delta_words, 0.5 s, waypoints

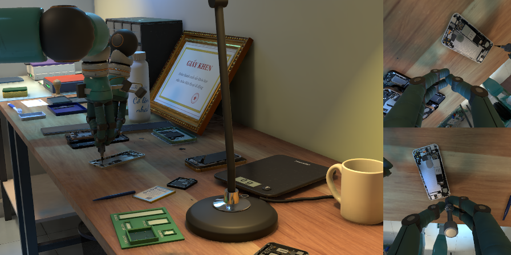R -217 319 1169, 0 100 0, 55 0 -84, 4, tips 0 -11 144, 12 11 146, -12 11 146. L -223 342 1312, -20 95 -24, -34 -30 -89, 0, tips 0 5 145, 12 -3 147, -12 -5 146. Base. Camera 391, -1 25 97, 100 2 0

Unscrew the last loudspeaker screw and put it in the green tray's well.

R down 7 tipaway 0 close 4t500520489i500483492m500483492 L right 0t500498500i500502499m500501499 B500500500
